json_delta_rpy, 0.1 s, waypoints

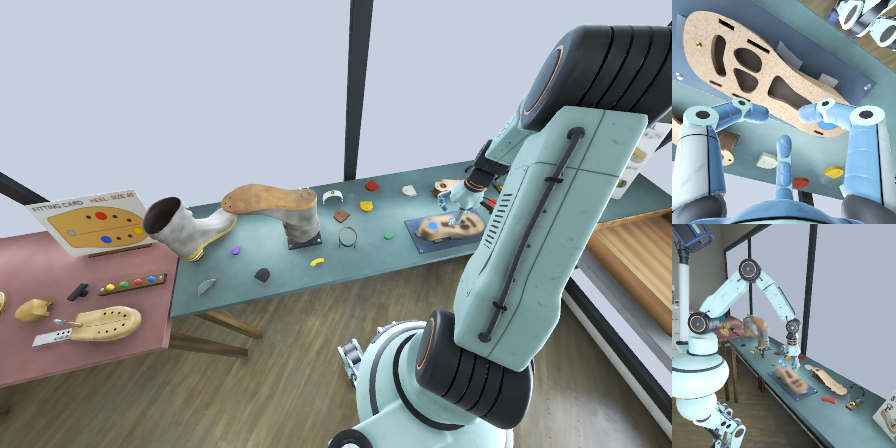R 305 -360 82, 0 1 -100, 22 98 1, 37, tips 0 -27 132, 23 13 133, -23 14 133. Base. Camera 37 183 717, 51 -21 -84, -38 -93 0

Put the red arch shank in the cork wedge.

{"arm": {"position": {"x": -0.1, "y": -5.1, "z": 0.7}, "rotation": {"roll": -0.2, "pitch": 0.0, "yaw": 0.0}, "thumb": {"thumb_x": 0.0, "thumb_y": 0.1, "thumb_z": 0.0}, "index": {"index_x": 0.4, "index_y": 0.1, "index_z": 0.2}, "middle": {"middle_x": -0.3, "middle_y": 0.3, "middle_z": 0.2}}, "base": {"forward": -0.1, "left": 0.5, "turn_left": 0.0}}
